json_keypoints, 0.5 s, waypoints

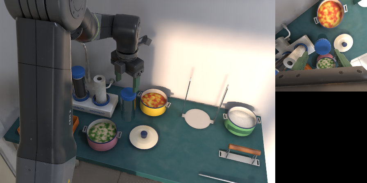R 564 -53 982, 0 1 -100, -50 -87 -1, 73. Camera -82 -210 1602, 70 13 -70, 21 -98 4
{"arm": {"points": [563.6, -53.8, 1101.7, 587.0, -12.7, 982.0, 540.8, -93.6, 981.4]}}

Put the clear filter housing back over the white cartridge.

{"arm": {"points": [562.9, -57.5, 1091.9, 586.8, -15.6, 972.0, 539.2, -99.2, 971.9]}}
